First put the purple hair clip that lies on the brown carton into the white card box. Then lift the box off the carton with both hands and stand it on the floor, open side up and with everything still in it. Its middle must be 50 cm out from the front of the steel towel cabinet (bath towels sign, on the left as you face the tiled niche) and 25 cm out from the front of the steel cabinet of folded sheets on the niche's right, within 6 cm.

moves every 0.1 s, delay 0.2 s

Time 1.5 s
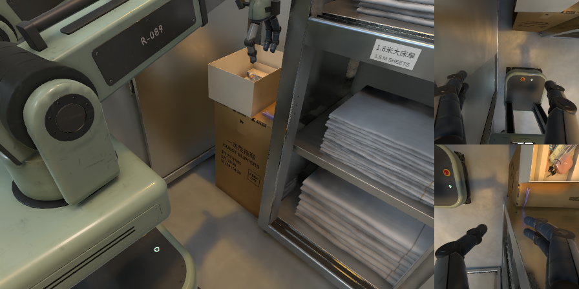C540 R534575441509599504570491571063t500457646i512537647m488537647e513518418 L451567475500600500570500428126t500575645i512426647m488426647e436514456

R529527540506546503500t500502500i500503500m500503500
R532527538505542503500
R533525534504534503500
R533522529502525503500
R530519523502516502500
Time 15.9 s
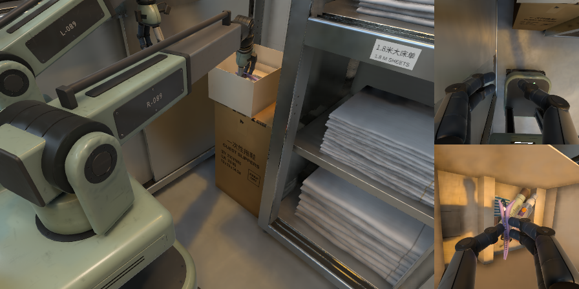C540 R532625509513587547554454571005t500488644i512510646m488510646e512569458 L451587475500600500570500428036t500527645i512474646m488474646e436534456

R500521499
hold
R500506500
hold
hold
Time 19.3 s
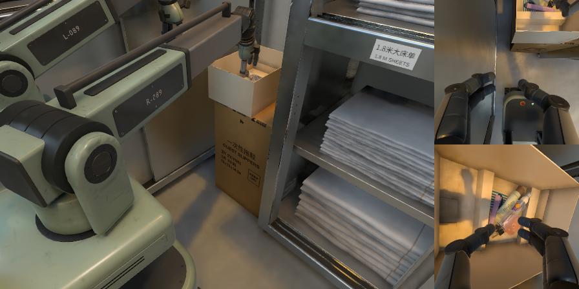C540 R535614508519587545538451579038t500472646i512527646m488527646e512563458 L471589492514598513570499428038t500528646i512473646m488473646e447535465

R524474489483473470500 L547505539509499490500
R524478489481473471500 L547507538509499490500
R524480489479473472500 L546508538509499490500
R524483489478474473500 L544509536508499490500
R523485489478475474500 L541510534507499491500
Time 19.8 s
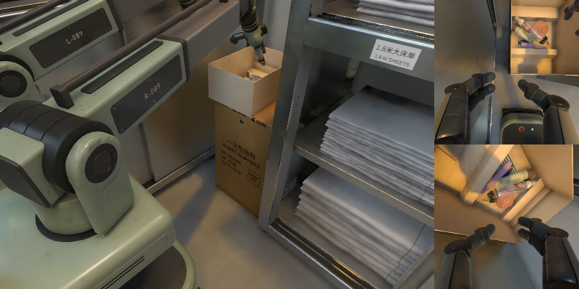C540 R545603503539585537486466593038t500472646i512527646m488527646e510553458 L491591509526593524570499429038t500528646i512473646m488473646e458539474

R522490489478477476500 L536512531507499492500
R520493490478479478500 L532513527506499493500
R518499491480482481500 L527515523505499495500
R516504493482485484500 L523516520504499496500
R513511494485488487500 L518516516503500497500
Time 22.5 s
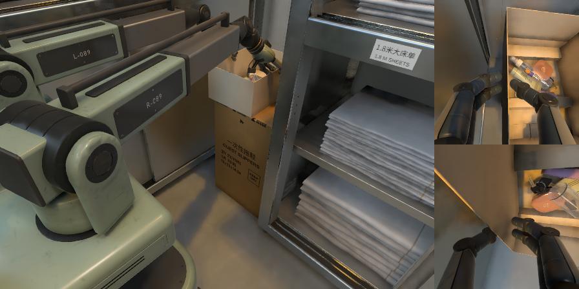C540 R560617497562574525440525576013t500485645i512515646m488515646e511570459 L517616532549579538569492428011t500513646i512484646m488484646e471567490

Rt500504500i500496500m500496500 L500499500t500495500i500504500m500504500
Rt500504500i500496500m500496500 Lt500501500i500504500m500504500
Rt500504500i500498500m500496500 Lt500501499i500504500m500504500
Rt500499500i500501500m500495500 Li500505500m500505500
Rt500509496i500492497m500493497 Li500505500m500505500
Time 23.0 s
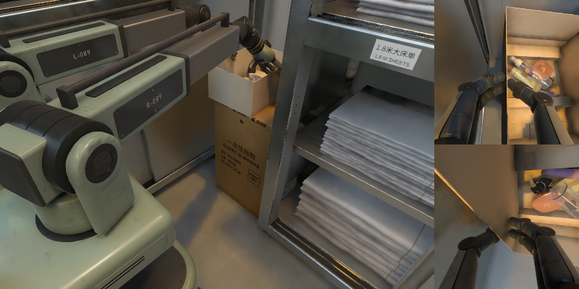C540 R560617497562575525440525576002t500491645i512511647m488510646e511570459 L517616532549579538569492428001t500509646i512490646m488490646e471567490

Rt500519489i500484493m500486493 Lt500493497i500503498m500503498
Rt500527483i500479489m500480489 Lt500482492i500510495m500510495
Ri500480490 Lt500474485i500517490m500517490
Rt500526484 Lt500473483i500519489m500519489
Lt500474484i500520489m500520489
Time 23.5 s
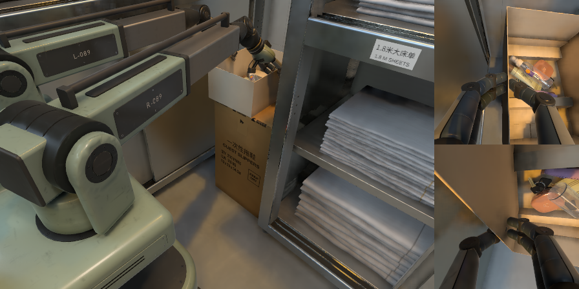C540 R560617497562575525440525576000t500492645i512509646m488508646e511570459 L517616532549579538569492428000t500510645i512493646m488493646e471567490

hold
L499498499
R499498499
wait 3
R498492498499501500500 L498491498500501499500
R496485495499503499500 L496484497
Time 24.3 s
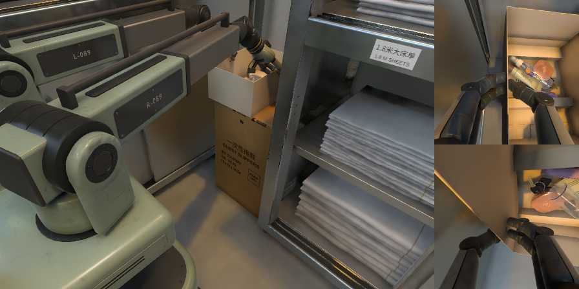C540 R560617497562575525439525576000t500493645i512508646m488507646e511570459 L517616532549579538569492428000t500507645i512493646m488493646e471567490

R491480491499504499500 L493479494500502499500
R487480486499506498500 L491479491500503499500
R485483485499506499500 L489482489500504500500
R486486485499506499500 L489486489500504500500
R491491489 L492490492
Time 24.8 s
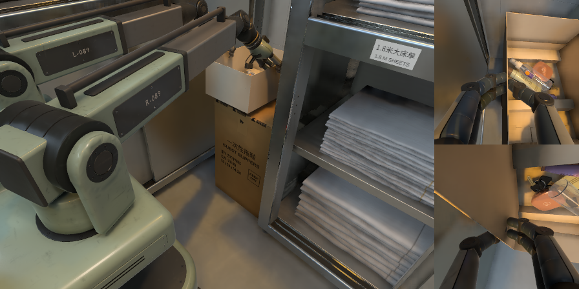C540 R557612494563574521443526578000t500493645i512508645m488507646e508566458 L515611530550578537567492426000t500507645i512494646m488494646e469563489

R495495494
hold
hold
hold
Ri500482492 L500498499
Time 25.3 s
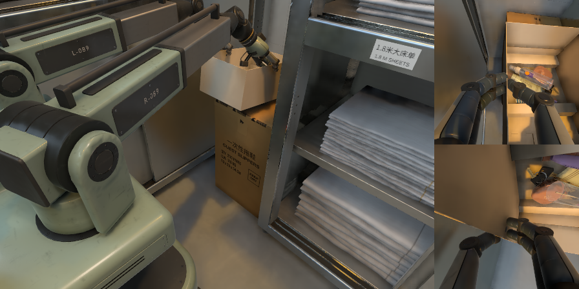C540 R554609491564574518446527580000t500493645i512507645m488507645e504563456 L513608528551578535565492424000t500507645i512494646m488494646e466561487

R499501498 L499499498
R497505497 L497503496
R495509495 L494507495
R494512494 L493510494
R494512494 L493510494
R495510495 L494509495
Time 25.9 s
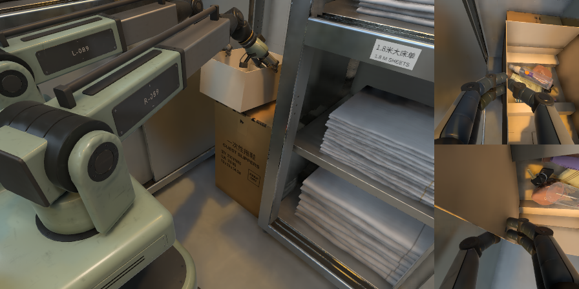C540 R553611490565574518446527580000t500493645i512508645m488507645e503565456 L512609527551578535565492424000t500507645i512494646m488494646e465561486

R496507497 L495507496
R497506497 L496506497499500500500
R498505498 L497505497
R499504498499501500500
hold
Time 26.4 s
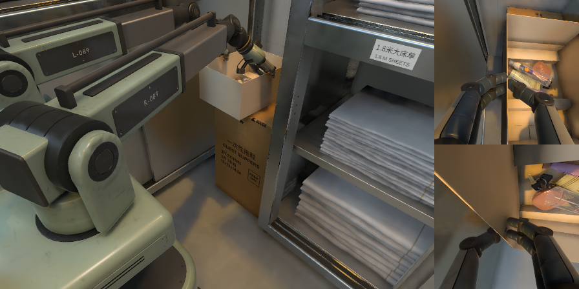C540 R551614488565574519446527580000t500492645i512508646m488506645e501568454 L510612525551578536565492424000t500508645i512494645m488493646e463565484

Rt500527483m500484492
Li500518491m500520489
hold
Rt500524486i500484492m500486494 L500500500t500478488i500515493m500517491
Rt500510495i500493497m500494498 L500499500t500490496i500507498m500508497
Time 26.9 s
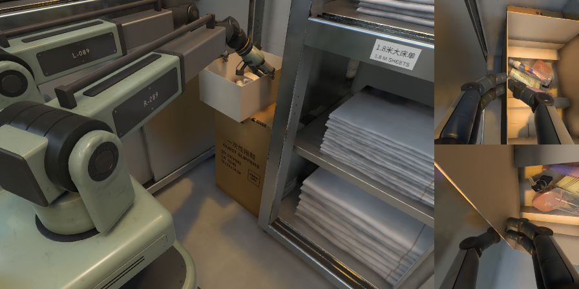C540 R550616488565574518447527580000t500492645i512508646m488506644e501569453 L509614525552578535565491424000t500508645i512494645m488493646e462566483

R501499500t500499500i500501500m500501500 Lt500501500i500499500m500499500
Rt500497500i500503500m500503500 Lt500502500i500497500m500497500
R501499500500500500500t500496500i500504500m500504500 Lt500504499i500495500m500495500
Rt500493500i500507500m500508501 Lt500506499i500492500m500492500
R500499500m500509502 Lt500507500i500493501m500494500
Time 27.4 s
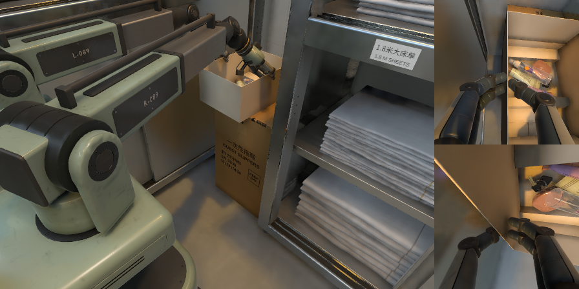C540 R551616488565574518447527580003t500490645i512510646m488508645e501569454 L509614525552578535565491424002t500511646i512492645m488491646e462566484

Ri500503500m500505501 Lt500504500
Rm500502501
R502500502499500501500 L504502503499501501500
R506502505498501503500 L508506507497502503500
R509503508497501504500 L512508511495502504500t500500501
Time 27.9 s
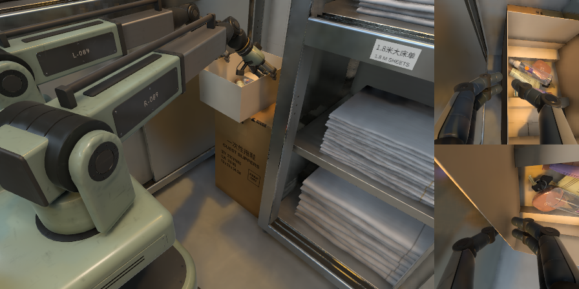C540 R551616488565574518447527580016t500483646i512516646m488516646e501569454 L509614525551578535565491424015t500517645i512485646m488485646e462565484

R510504509497502504500 L512509512495502504500
R508503507497502504500 L511507511496502504500
R507502506 L509506509496502503500
R505501504498501502500 L507504506
hold
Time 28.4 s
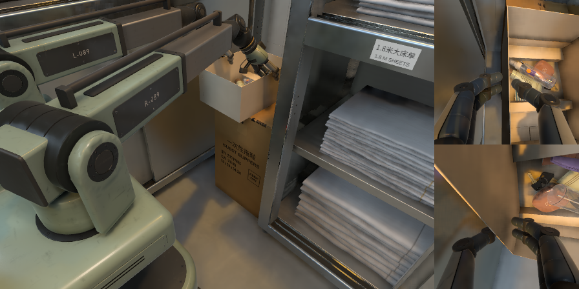C540 R554617491561578514447528580016t500483646i512516646m488516646e505569459 L514617529548583529563490423015t500517646i512485646m488485646e468566491

hold
hold
Rt500504500i500497500m500497500 Lt500496500i500502501m500503501
Rt500505500i500496500m500495500 Lt500494500i500504501m500504501
Rt500505500i500496500 Lm500504500
Rt500505500i500496500m500495500 Lt500494500i500506500m500506500
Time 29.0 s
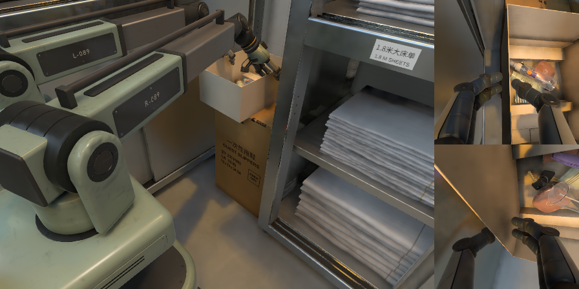C540 R555618491561579512447528580015t500484646i512515646m488516647e507569461 L515618530548584527562489423014t500516646i512485646m488485646e470566494

Rt500505500i500496500m500495500 Lt500494500i500506500m500506500
Rt500505500i500496500m500495500 Lt500497500i500506500m500506500
Rt500503500i500495500m500498500 Lt500496498i500503499m500503499
Rt500508496i500494497m500494497 Lt500486493i500510495m500510495
Rt500518490i500487494m500486493 Lt500476485i500517490m500517490
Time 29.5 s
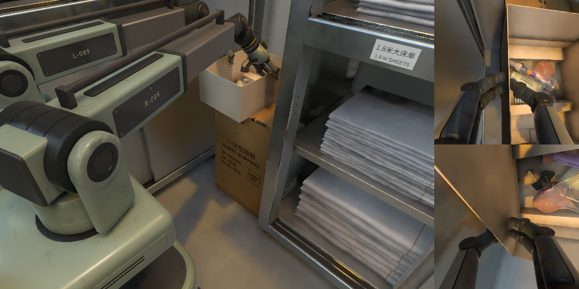C540 R555618491561579512447528580002t500491646i512510647m488510647e507569461 L515618530548584527562489423001t500509647i512492648m488492647e470566494

Rt500527483i500480489m500479489 Lt500472482i500520488m500520488
R500498499 Lt500473483i500520489m500520489
R499494498i500480490m500479490 L499494499
R498490497500501500500 L498489497
R495486493500503499500 L495485494500501500500
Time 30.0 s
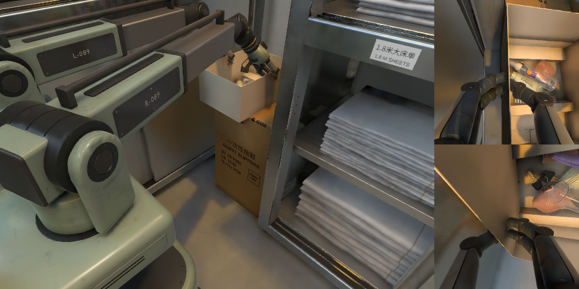C540 R555618491560579512447528580000t500493645i512508646m488508646e507569461 L515619530547584527563489423000t500507645i512493646m488493646e470567494

R491484489499504499500 L493483491500502500500
R488484485499505499500 L491483488500503500500
R487485483499505499500 L490485486500503499500
R487489483499505499500 L490488486499503499500
R488491484499504499500 L490490487
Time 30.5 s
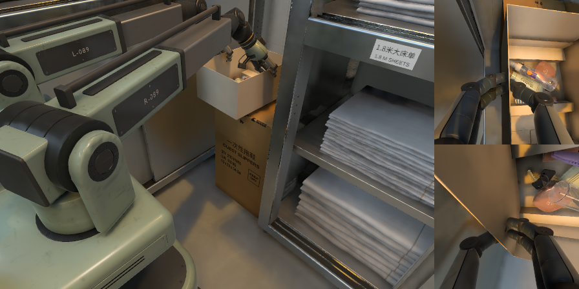C540 R552613488561578510451529582000t500493645i512508646m488508646e505565459 L513614527548584526561489421000t500507645i512493646m488493646e469563492

R491494488 L493493491499502500500
hold
L498497498500501500500
L499498499
hold
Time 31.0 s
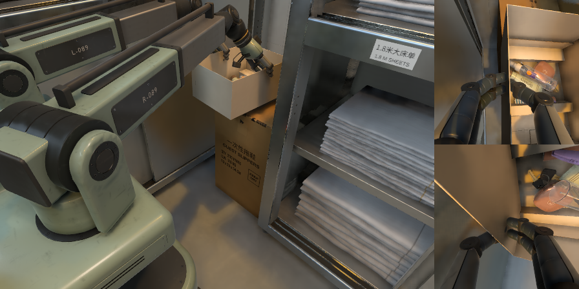C540 R548610483562578507454529584000t500493645i512508646m488508646e500563455 L510611523549584524559488420000t500507645i512493646m488493646e465560489

hold
R496497493499502499500 L496496495500501500500
R490495486499504499500 L493495489500502500500
R484493478499506499500 L488492483500504500500
R479492472499507499500 L485491478500505499500
R474492466499509499500 L482491474499507499500
R470492461498510499500 L480491470499508499500
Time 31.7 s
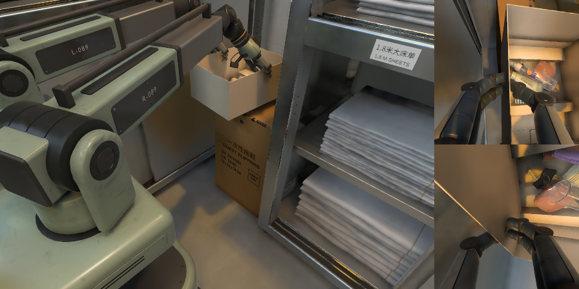C540 R545610479563578504457530585000t500493645i512508646m488508646e498562453 L508610520549584523557489419000t500507645i512493646m488493646e463559487

R466492456498512499500 L479492466499509500500
R464493453498514499500 L479492464499510499500
R462495451498515499500 L479493463499511500500
R462496450498516499500 L480494462499513499500
R462497449498517499500 L482496462499514500500
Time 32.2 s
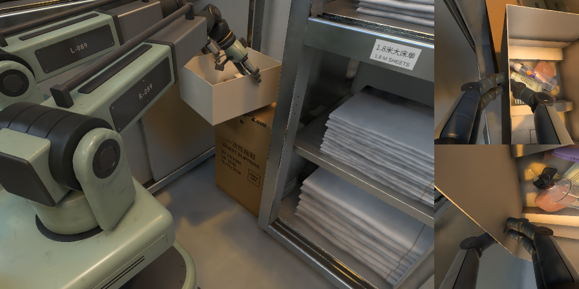C540 R533607464564577495468532589000t500492645i512507646m488508646e486560443 L501607508552584517548488413000t500507645i512493646m488493646e454557478

R462499449497519499500 L485498462499515499500
R463501449497520500500 L488500462499515500500
R464504449497521500500 L491502461499516499500
R466507448497522500500t500527483i500482491m500479489 L494506460499517500500
R467510448497523499500 L497509459498518500500
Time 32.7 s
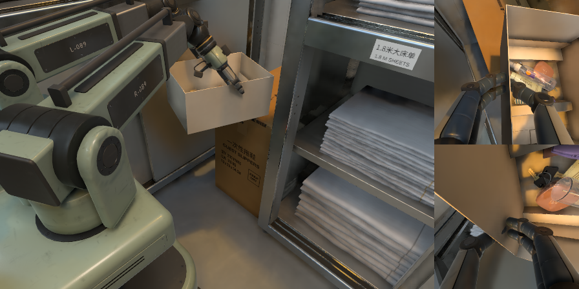C540 R519606445562576482487533593000t500492645i512507646m488508646e474560431 L495606494555583507533487406000t500507645i512493646m488493646e446557469

R469514448496524500500 L501512458498519500500
R471518448496524500500 L504515456498519500500
R474522448496525500500 L509519454499520500500
R477525448496526500500 L512523453499520500500
R480529450496527501500 L516526452499521500500
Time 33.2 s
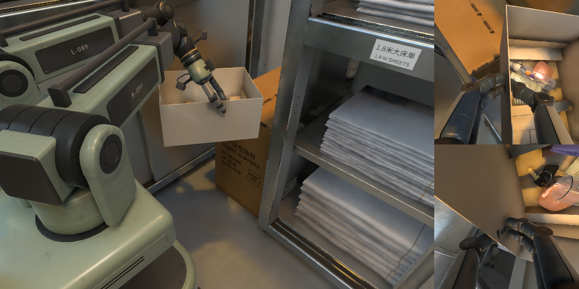C540 R506609424554576463513536593000t500491646i512507646m488509646e466564421 L493610478555584493509485401000t500507645i512493646m488493646e444561462

R483531452496527501500 L520529452498521500500
R486533455495527501500i500483492 L523531453498521500500
R488534458495527501500 L525532454498521500500
R491535461495528501500 L528532456498521500500
R493536465496528501500 L530532457498521500500
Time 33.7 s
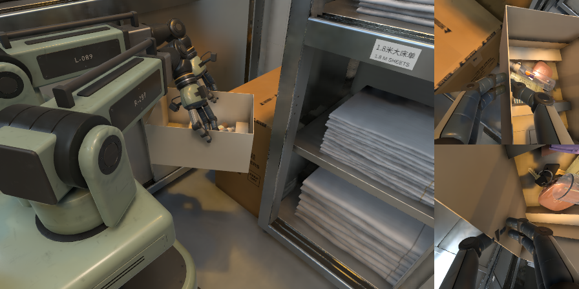C540 R496621402537575445544538581000t500490646i512507645m488509646e467573411 L500623456549583476479484404000t500507645i512493646m488493646e452570454

R496537468496527502500 L531533458499521500500
R498537471496527502500 L532534459499521500500
R500537474496527502500t500530481i500484492 L533533460499521500500
R501536476496528502500 L533533461498521500500
R502535479496527503500i500485493m500479491 L532531463498520500500
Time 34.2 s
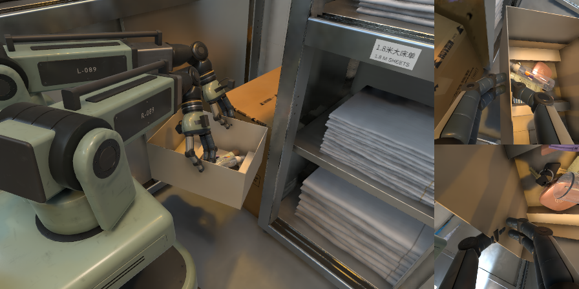C540 R492636388517574434567540562001t500489646i512507645m488509645e474585405 L512637438540583461452483414000t500507645i512493646m488493646e468582448

R503533481496526503500 L530530465499520501500
R503531484496524503500 L528527467499518501500
R504529486496523503500 L526524470499517501500
R504526488496521503500 L523521473499515500500
R504523490497520504500 L520519476499513500500
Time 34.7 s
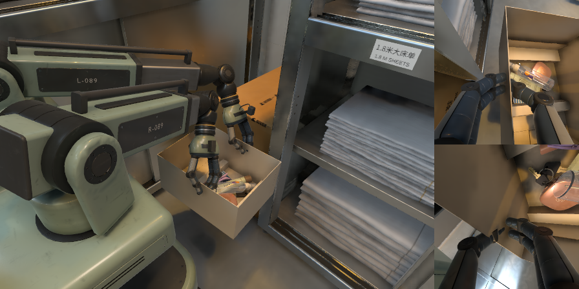C540 R492649379495573432582542539002t500489646i512507645m488510645e484595400 L525651423527583451430482431000t500507645i512493646m488493646e487594442

R504520491497518504500 L517516479499511500500
R503518492497517504500 L514514482500510500500
R503516493496515503500 L512511485500508501500
R503513494496513503500t500532480m500479492 L509508488500507500500
R502509496 L506504493
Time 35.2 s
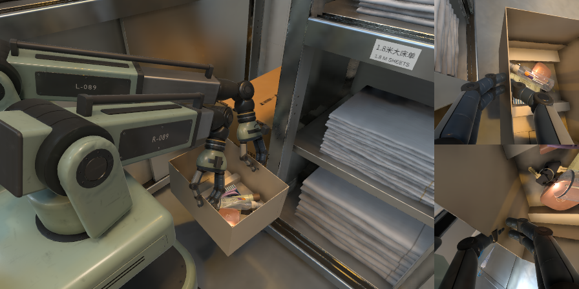C540 R493658376481573434588543522003t500488646i512506645m488510645e492603397 L533659412517582446418481445000t500507645i512493646m488493646e501602436

R501506497497508504500 L502500497499503500500
hold
hold
Ri500486494m500480493
hold
